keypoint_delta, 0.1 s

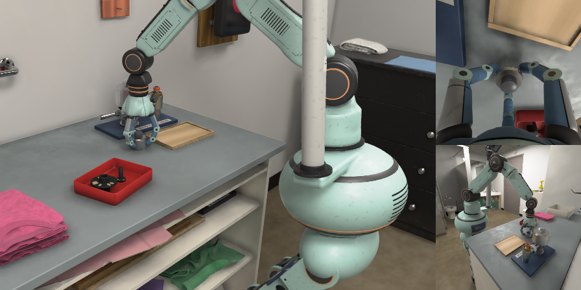R -207 583 1365, 0 100 -1, 56 -1 -83, 41, tips 0 -28 146, 25 15 146, -24 14 145. Base. Camera 607, 3 39 92, 100 -7 0

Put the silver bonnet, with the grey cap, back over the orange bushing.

R500496500508499488492499512t500512495i486490493m513493494 B500500500
